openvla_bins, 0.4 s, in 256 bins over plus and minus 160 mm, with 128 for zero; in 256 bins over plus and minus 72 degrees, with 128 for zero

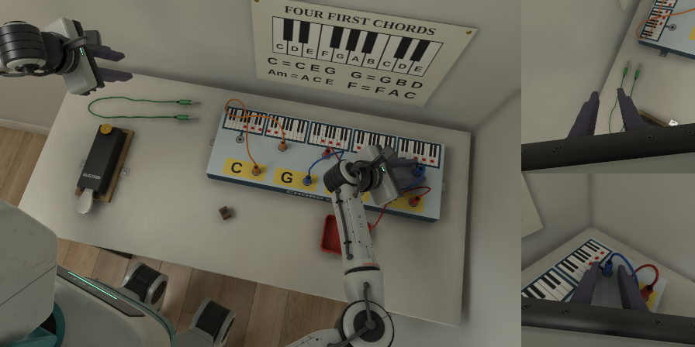R 378 -5 979, 81 -6 58, 30 89 -33, 36. L -304 -232 872, 27 -13 95, 36 93 3, 36. Base. Camera 994, -3 -33 -94

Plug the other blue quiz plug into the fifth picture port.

116 129 119 127 128 129 72 130 126 130 122 132 117 71 128 128 128
